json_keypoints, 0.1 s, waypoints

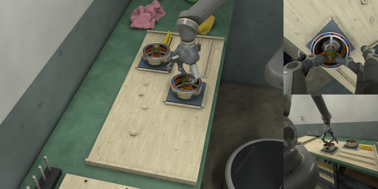R 455 285 114, 0 0 -100, 93 -37 0, 26, tips 0 -26 158, 30 97 176, 0 23 160, -30 95 176. Camera -224 1376 1174, 49 -56 -67, -78 -62 -6
{"arm": {"points": [455.4, 285.1, 234.2, 433.9, 293.5, 114.3, 476.2, 276.5, 114.1], "thumb": [0.0, -26.4, 158.1], "index": [30.3, 97.3, 175.6], "middle": [0.0, 22.5, 160.3], "ring": [-30.3, 95.4, 176.2]}}

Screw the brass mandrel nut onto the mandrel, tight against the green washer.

{"arm": {"points": [454.0, 285.7, 235.0, 441.3, 295.1, 115.0, 466.1, 276.6, 114.9], "thumb": [0.0, -19.8, 154.4], "index": [30.3, 96.9, 175.8], "middle": [0.0, 9.6, 154.5], "ring": [-30.3, 95.7, 175.9]}}
